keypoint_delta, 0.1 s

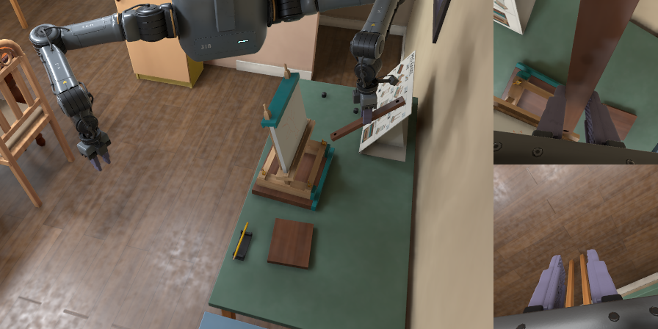R -532 1146 1013, 0 100 1, 58 0 81, 30. L 390 1052 1125, 14 99 -3, -1 -3 -100, 27. Base. Camera 1464, -2 75 66, 100 2 0

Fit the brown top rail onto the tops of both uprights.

R500500500 L457467507503501542511495488 B500500500
